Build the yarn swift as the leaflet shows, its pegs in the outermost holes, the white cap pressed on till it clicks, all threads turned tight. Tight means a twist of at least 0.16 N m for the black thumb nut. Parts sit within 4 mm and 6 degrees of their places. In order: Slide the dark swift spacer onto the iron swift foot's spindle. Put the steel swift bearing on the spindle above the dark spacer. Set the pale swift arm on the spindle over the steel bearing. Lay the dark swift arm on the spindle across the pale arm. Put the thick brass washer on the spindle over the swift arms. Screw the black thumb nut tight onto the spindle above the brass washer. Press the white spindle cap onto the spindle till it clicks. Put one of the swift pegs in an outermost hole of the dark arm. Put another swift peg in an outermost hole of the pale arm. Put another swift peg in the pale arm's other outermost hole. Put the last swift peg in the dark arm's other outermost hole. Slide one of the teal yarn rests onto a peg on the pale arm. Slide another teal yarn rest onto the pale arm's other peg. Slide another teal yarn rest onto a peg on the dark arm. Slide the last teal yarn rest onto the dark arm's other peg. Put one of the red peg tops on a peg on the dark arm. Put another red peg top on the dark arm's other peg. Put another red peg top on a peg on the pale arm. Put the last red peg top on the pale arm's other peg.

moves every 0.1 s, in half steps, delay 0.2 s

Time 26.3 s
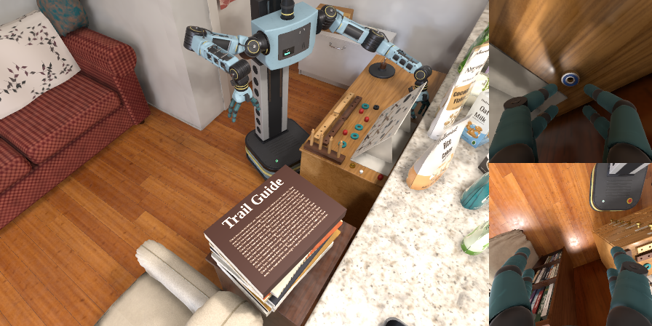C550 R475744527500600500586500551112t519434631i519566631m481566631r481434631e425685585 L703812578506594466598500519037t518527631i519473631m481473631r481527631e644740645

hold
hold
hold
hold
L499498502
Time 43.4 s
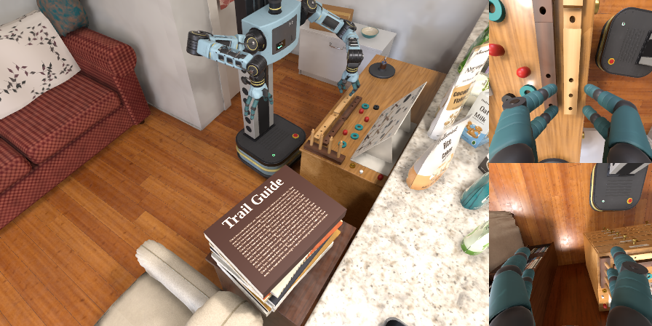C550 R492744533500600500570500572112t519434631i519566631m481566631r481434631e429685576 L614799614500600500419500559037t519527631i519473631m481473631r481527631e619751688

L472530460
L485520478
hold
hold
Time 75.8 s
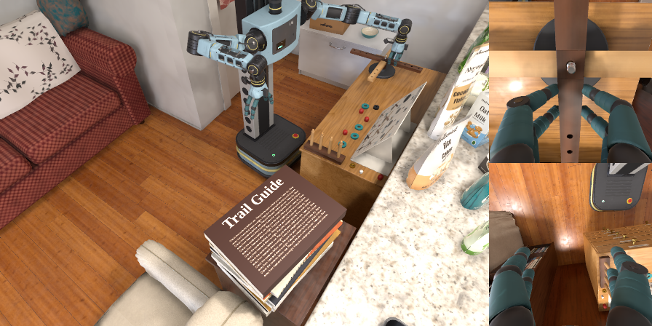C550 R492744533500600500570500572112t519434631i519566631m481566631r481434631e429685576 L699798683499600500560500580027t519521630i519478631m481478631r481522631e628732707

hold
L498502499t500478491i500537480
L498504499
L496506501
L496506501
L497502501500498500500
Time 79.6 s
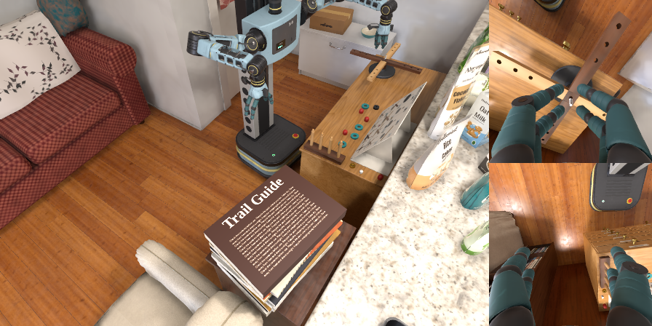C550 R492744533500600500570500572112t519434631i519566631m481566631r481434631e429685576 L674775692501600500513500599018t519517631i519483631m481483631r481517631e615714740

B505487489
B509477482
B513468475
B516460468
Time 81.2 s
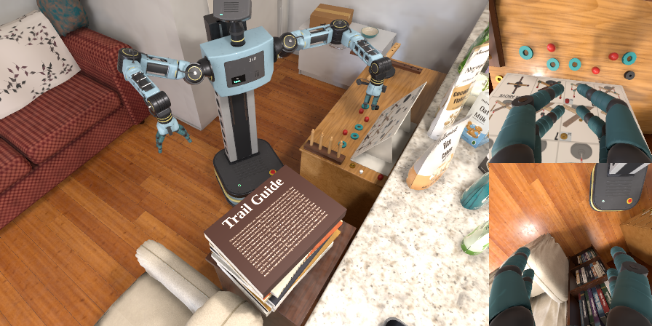C550 R393744483500600500593500536112t519434631i519566631m481566631r481434631e353685549 L625774552501600500553500585018t519517631i519483631m481483631r481517631e591713621

B511472477
B508481485
B504490492
hold
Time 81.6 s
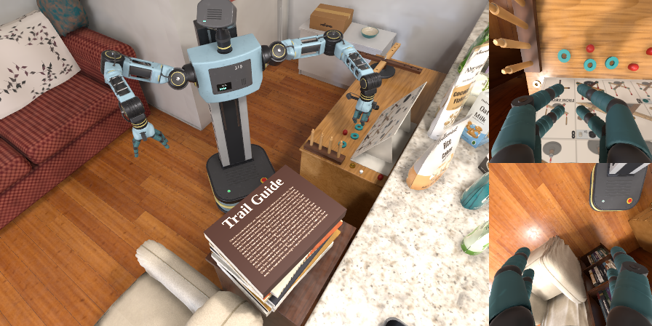C550 R374745480501600500596500529112t519434631i519566631m481566631r481434631e339685548 L610774532501600500559500581018t519517631i519483631m481483631r481517631e582713603

hold
hold
hold
hold
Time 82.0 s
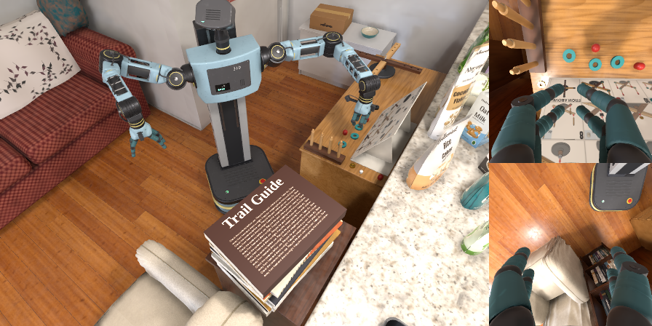C550 R374744480500600500596500529112t519434631i519566631m481566631r481434631e338685548 L610775531500600499559500581018t519517631i519483631m481483631r481517631e581713602

hold
hold
L499496502500498500500
L493478502500490500500
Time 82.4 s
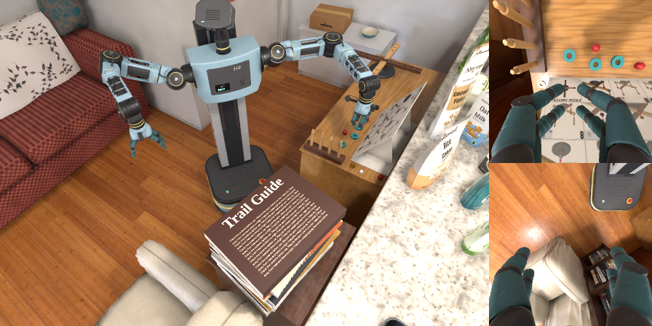C550 R373744480500600500596500529112t519434631i519566631m481566631r481434631e338685548 L610775531501600500559500581018t519517631i519483631m481483631r481517631e581714602

L484454498500482500500
L470436496498472499500
L460428492499462497500
L456428486499458497500
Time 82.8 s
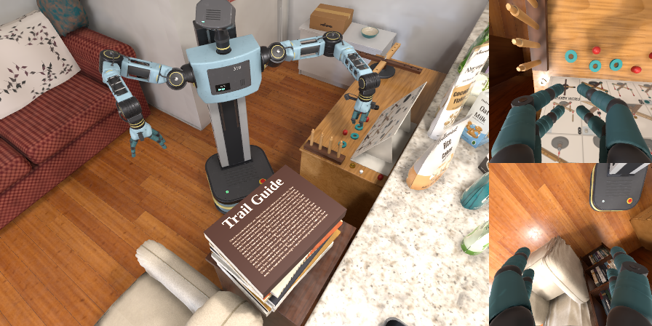C550 R374744480500600500596500529112t519434631i519566631m481566631r481434631e338685548 L607768530501600499551500586018t519517631i519483631m481483631r481517631e581712603

L457430478500458500500
L465440468500462500500
L476454460500466500500
L491476454500468500500
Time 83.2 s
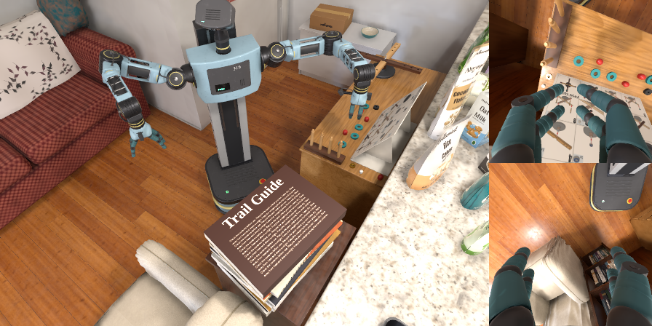C550 R373744480500600500596500529112t519434631i519566631m481566631r481434631e338685548 L600755527502600499527500596018t519517631i519483631m481483631r481517631e581713601

L504496448500468500500
L516520444500466500500
L523540442501462498500
L524558445499458496500
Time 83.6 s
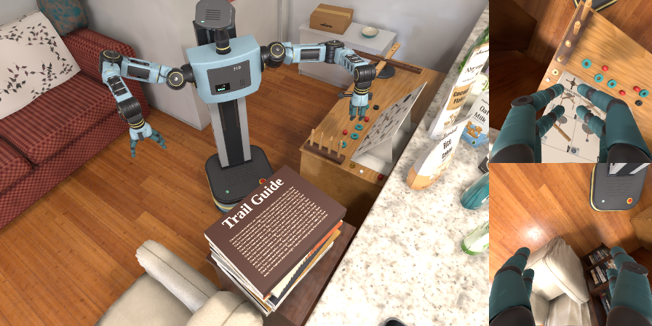C550 R373744480500600500596500529112t519434631i519566631m481566631r481434631e338685548 L600754517502600500507500600018t519517631i519483631m481483631r481517631e582719589

L522568450499458496500
L517574457499458496500
L513578462499458497500
L510580467499456496500
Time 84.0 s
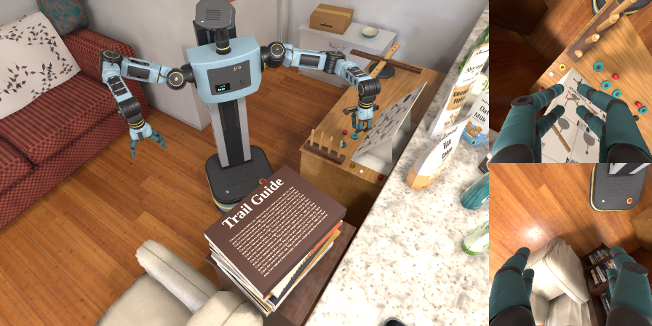C550 R373744480500600500596500529112t519434631i519566631m481566631r481434631e338685548 L604765508503600501481499598018t519517631i519483631m481483631r481517631e581725579

L506582472499456496500
L500586477499456496500
L496588482499458497500
L494588487499458497500
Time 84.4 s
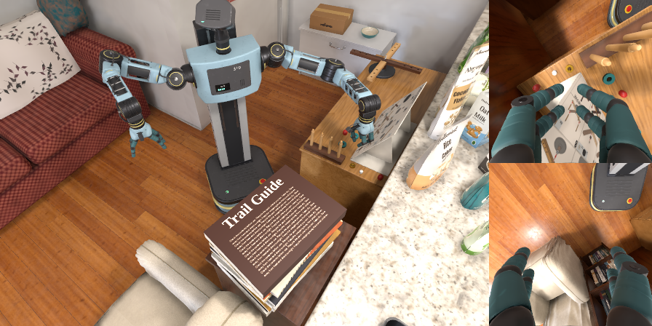C550 R373744480500600500596500529112t519434631i519566631m481566631r481434631e338685548 L605780502504600503454499589018t519517631i519483631m481483631r481517631e578731573

L494588492499458497500e487528483
L496586501501458496500e488524487
L495582507501460498500
L500570513499470497500
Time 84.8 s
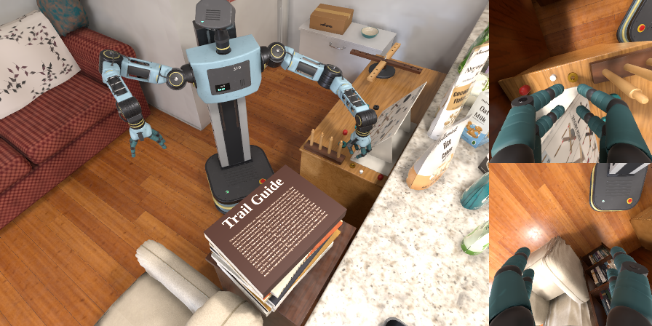C550 R373744480500600500596500529112t519434631i519566631m481566631r481434631e338685548 L604796500504600505432499574018t519517631i519483631m481483631r481517631e576736569

L505554517499480497500
L506530513
hold
hold
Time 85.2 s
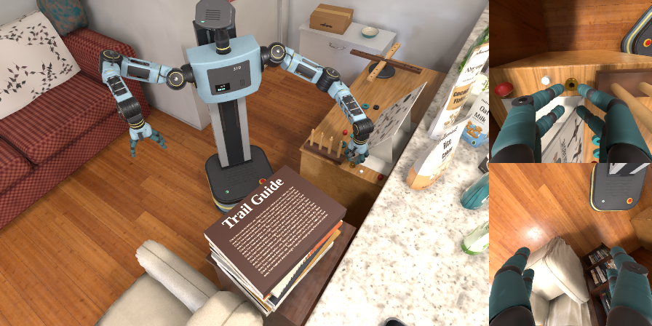C550 R373744480500600500596500529112t519434631i519566631m481566631r481434631e338685548 L605806502505600506422500563018t519517631i519483631m481483631r481517631e574740569

L499500502500500500500
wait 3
L496514501
L494528500
L494534500
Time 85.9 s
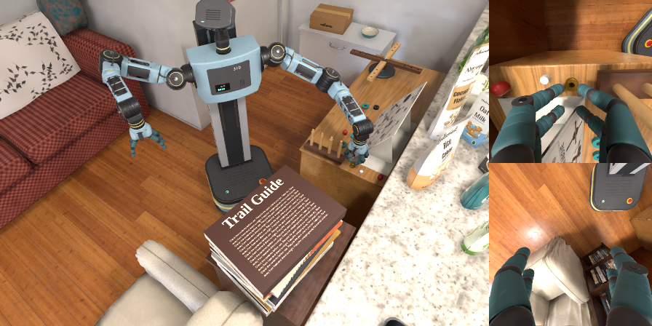C550 R373744480500600500596500529112t519434631i519566631m481566631r481434631e339685548 L605807502505600506422500563018t519517631i519483631m481483631r481517631e574740569

L494530500
L497526501
L498522499
L499522502
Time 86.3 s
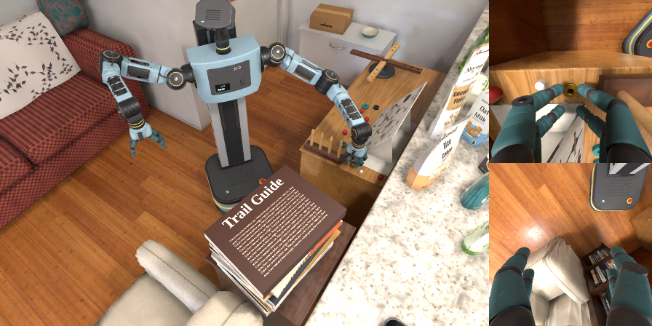C550 R373744480500600500596500529112t519434631i519566631m481566631r481434631e339685548 L604813502505600506422500563018t519517631i519483631m481483631r481517631e573742568

L498518499
L495512496
L491504488
L488500485
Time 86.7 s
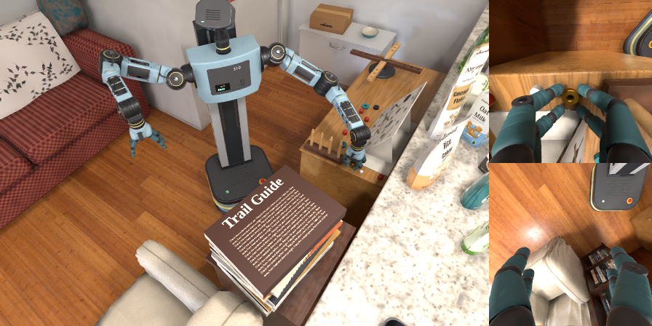C550 R373744480500600500596500529112t519434631i519566631m481566631r481434631e338685548 L604817502504600506422500563018t519517631i519483631m481483631r481517631e572744567

L487500483
L486500485
L486500485
L492496493
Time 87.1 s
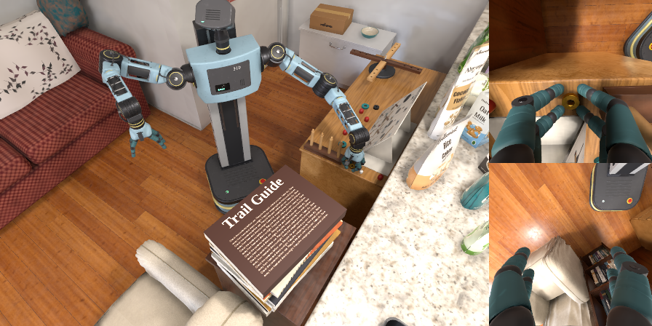C550 R373744480500600500596500529112t519434631i519566631m481566631r481434631e339685548 L602817499505600506422500563018t519517631i519483631m481483631r481517631e570744564

L500490500
L502480505
L502472505
L501476503
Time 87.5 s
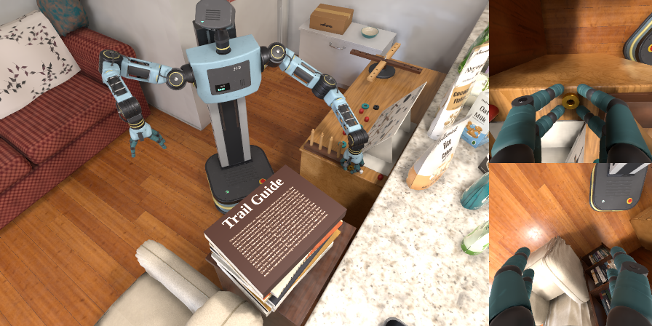C550 R373744480500600500596500529112t519434631i519566631m481566631r481434631e338685548 L600816497505600506422500563018t519517631i519483631m481483631r481517631e570744564

hold
hold
L497498501
hold
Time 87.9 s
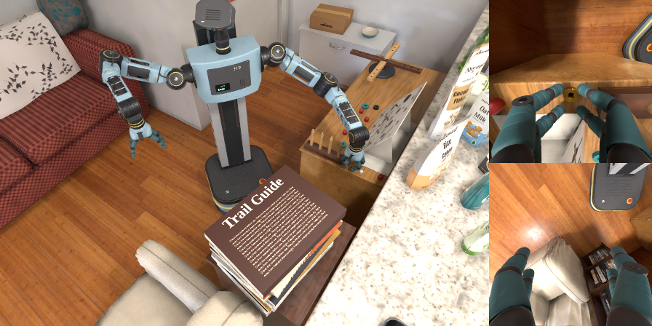C550 R373744480500600500596500529112t519434631i519566631m481566631r481434631e338685548 L601813497505600506422500563018t519517631i519483631m481483631r481517631e571743565

hold
hold
L504496508512498491500t500506500i500494500m500494500r500506500
L507496515523496483500t500509500i500491500m500491500r500509500
L510496519532494475500t500507500
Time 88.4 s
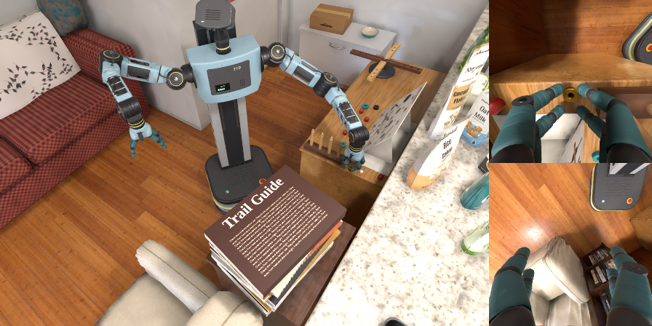C550 R373744480500600500596500529112t519434631i519566631m481566631r481434631e338685548 L601813498505600506422500563018t519517631i519483631m481483631r481517631e571743564

L510498520534492476500
L507500515523494483500
L504506512512498491500
L505510510
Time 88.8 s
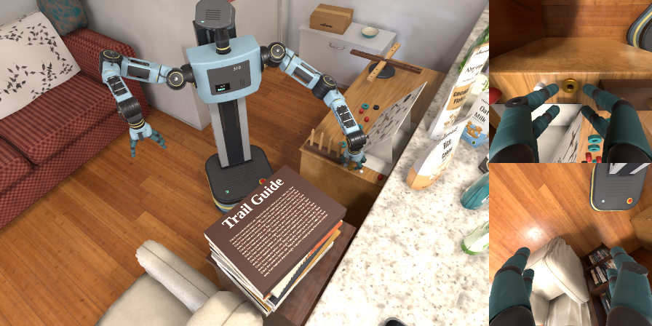C550 R373744480500600500596500529112t519434631i519566631m481566631r481434631e339685548 L603812501517595524420500559034t519525631i519475631m481475631r481525631e568743558

L504512508
L501510504
hold
L499500502
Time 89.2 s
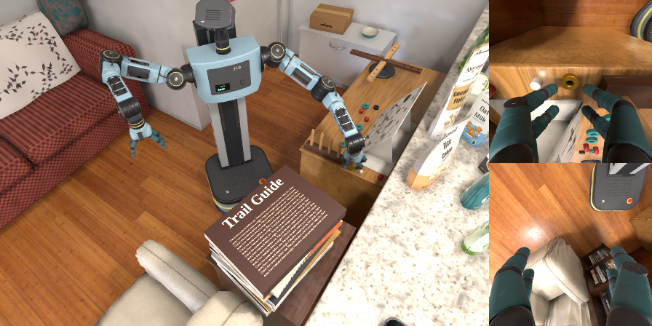C550 R373744480500600500596500529112t519434631i519566631m481566631r481434631e338685548 L604814502519594527419500559035t519525631i519474631m481474631r481526631e567743557

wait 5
L501500503
hold
hold
hold
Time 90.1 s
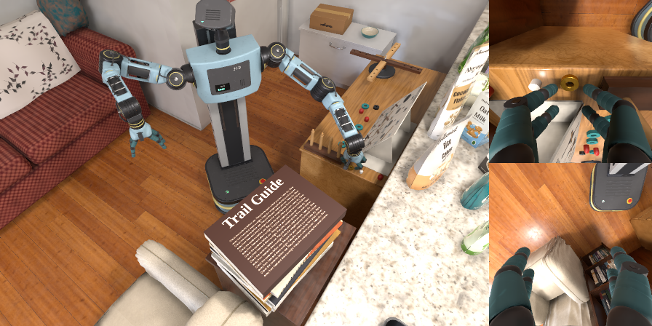C550 R373744480500600500596500529112t519434631i519566631m481566631r481434631e338685548 L604814502520594527419500559035t519525631i519474631m481474631r481526631e567743557

hold
Lt500495500i500505500m500506500r500495500
hold
Lt500495500i500505500m500506500r500495500
Lt500495500i500505500m500506500r500495500
Lt500495500i500505500m500506500r500495500
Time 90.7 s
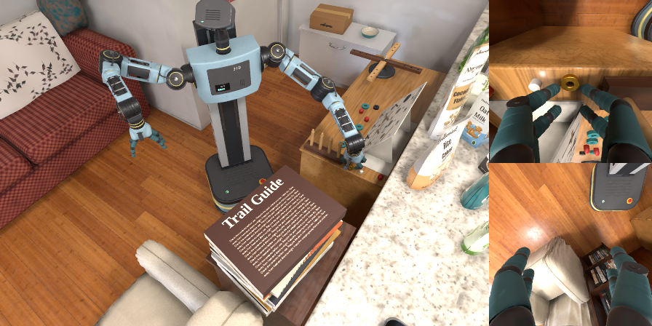C550 R373744480500600500596500529112t519434631i519566631m481566631r481434631e338685548 L604814502520594527419500559026t519520631i519479631m481480631r481521631e567743557

Lt500495500i500505500m500506500r500495500
Lt500495500i500505500m500506500r500495500
Lt500495500i500505500m500506500r500495500
Lt500495500i500505500m500506500r500495500
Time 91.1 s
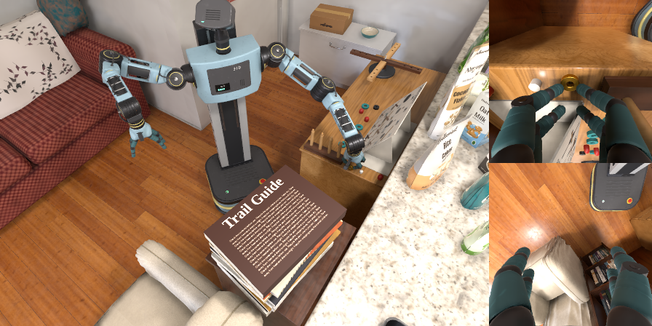C550 R373744480500600500596500529112t519434631i519566631m481566631r481434631e338685548 L604814502520594527419500559015t519515631i519484631m481487631r481516631e567743557

L499502502t500495500i500505500m500506500r500495500
Lt500500499i500501500m500506500r500495500
L502504501r500495500
Lr500495500
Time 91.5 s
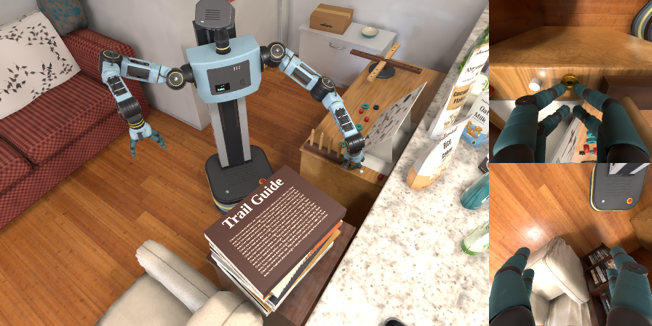C550 R373744480500600500596500529112t519434631i519566631m481566631r481434631e338685548 L604814502520594527419500559010t519512632i519486632m481493631r481510631e567743557

Lt500497499i500505498m500504498r500496498
Lt500491497i500513495m500513493r500488494
Lt500485494i500521490m500521488r500481489
Lt500484493i500523489m500522487r500479488
Li500523488
hold
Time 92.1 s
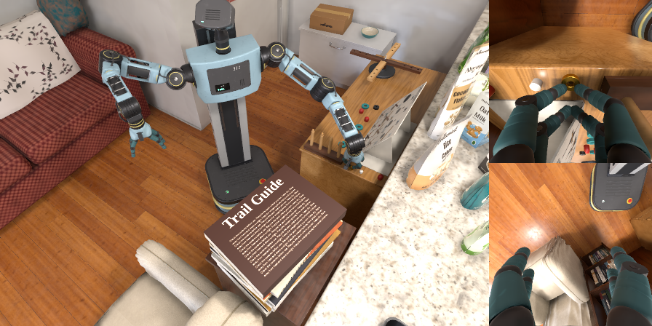C550 R373744480500600500596500529112t519434631i519566631m481566631r481434631e338685548 L604814502520594527419500559010t519513631i519487631m481496631r481507630e567743557

hold
L498488499
L496476499
L496462499
L494456498
L494448498
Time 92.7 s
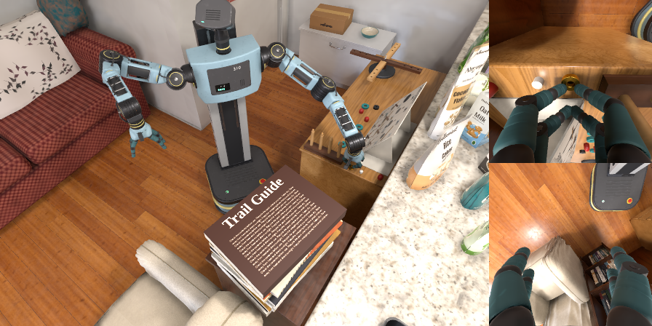C550 R373744480500600500596500529112t519434631i519566631m481566631r481434631e338685548 L604811502520594527419500559010t519513631i519487631m481496631r481507630e568742558

L492440497
L490426499
L489414502
L488404515
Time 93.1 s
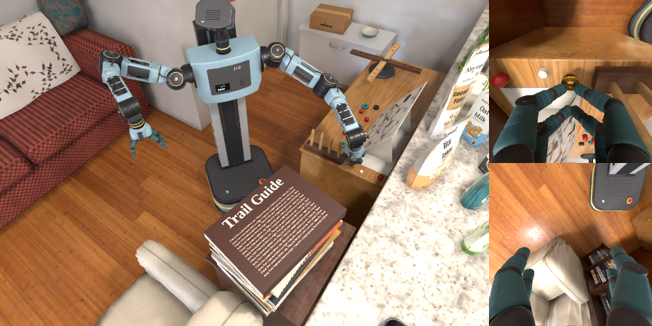C550 R373744480500600500596500529112t519434631i519566631m481566631r481434631e338685548 L602800501520594526419500559000t519508629i519492629m481496631r481507630e571739560

L490400533t500491496i500514492
L500410555t500501503i500498504m500500501r500497501
L504442548
L504474529t500499502i500500502r500497500
